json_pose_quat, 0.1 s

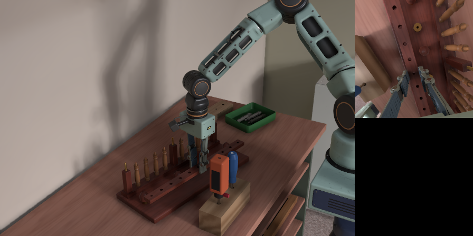R 479 69 88, 1 0 -100, 97 -25 1, 28. Base. Camera -139 1143 938, 47 -74 -48, -85 -52 -4
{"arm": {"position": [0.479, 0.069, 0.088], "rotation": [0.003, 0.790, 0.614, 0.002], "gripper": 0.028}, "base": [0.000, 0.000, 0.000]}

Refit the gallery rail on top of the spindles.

{"arm": {"position": [0.495, 0.064, 0.128], "rotation": [0.002, 0.790, 0.614, 0.000], "gripper": 0.017}}
